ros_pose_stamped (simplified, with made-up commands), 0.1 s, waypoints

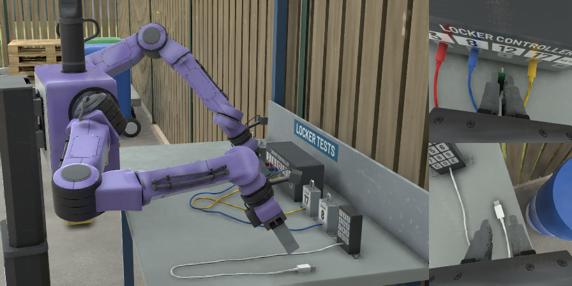R 414 -542 954, 51 -13 -85, -25 -97 0, 29. L 600 -29 938, 54 -8 -84, -13 -99 1, 11. Base. Camera -169 -1589 1506, 35 90 -27, 93 -36 0
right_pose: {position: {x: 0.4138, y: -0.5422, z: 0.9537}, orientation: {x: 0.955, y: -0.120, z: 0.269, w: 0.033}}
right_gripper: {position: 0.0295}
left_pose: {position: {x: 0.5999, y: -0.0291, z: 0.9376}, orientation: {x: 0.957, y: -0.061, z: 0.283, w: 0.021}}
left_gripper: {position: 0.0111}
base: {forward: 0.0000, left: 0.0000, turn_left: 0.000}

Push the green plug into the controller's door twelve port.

right_pose: {position: {x: 0.4142, y: -0.5416, z: 0.9541}, orientation: {x: 0.955, y: -0.120, z: 0.269, w: 0.033}}
left_pose: {position: {x: 0.6158, y: -0.0326, z: 0.9376}, orientation: {x: 0.957, y: -0.066, z: 0.283, w: 0.022}}
left_gripper: {position: 0.0005}
base: {forward: -0.0001, left: 0.0000, turn_left: -0.001}
